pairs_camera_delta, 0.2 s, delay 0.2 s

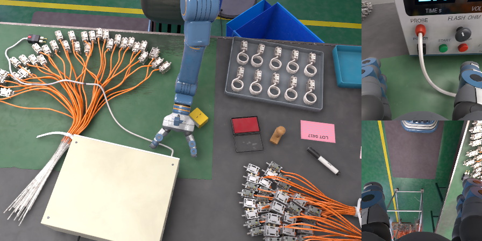R -435 -732 1271, -4 42 91, -5 91 -42, 115, tips 0 -72 116, 15 70 117, -15 70 117. L -22 91 1243, -19 98 2, -98 -19 4, 115, tips 0 71 116, 15 -71 117, -15 -71 117. Camera 1221, 4 -42 -91

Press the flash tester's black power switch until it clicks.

R: position x=+0 y=+0 z=+0 | L: position x=+69 y=-13 z=+2 rotation rx=-0.2 ry=+1.1 rz=+2.5 thumb thumb_x=+0 thumb_y=+1 thumb_z=+0
